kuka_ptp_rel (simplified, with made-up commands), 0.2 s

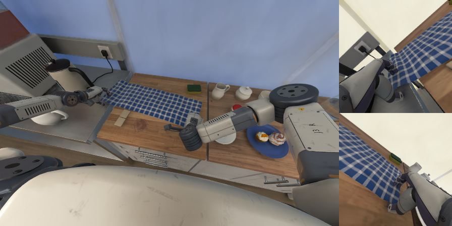R joints 80 17 -123 122 -161 99 -51, 446 -48 28, 27 -5 -96, 95 -15 27, 55, tips 15 12 124, 24 81 125, 6 82 125, -10 40 66, -22 39 60. L joints 40 85 -71 92 90 -7 -6, 529 504 35, 26 -4 -96, -95 15 -26, 58, tips 15 -8 124, 24 -82 126, 6 -82 126, -10 -40 66, -21 -39 60. Torso joints 759. Base. Camera 120 12 589, 56 10 -83, 17 -98 0

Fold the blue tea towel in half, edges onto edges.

R: PTP_REL {A1 2.61, A2 -0.52, A3 -0.89, A4 1.29, A5 2.13, A6 -0.16, A7 1.50}
R: GRIP(54.9)
L: PTP_REL {A1 0.74, A2 1.17, A3 0.48, A4 1.62, A5 -3.33, A6 -1.18, A7 3.83}
L: GRIP(63.6)
L: SET_thumb({thumb_x 0.0, thumb_y -1.3, thumb_z 0.2})
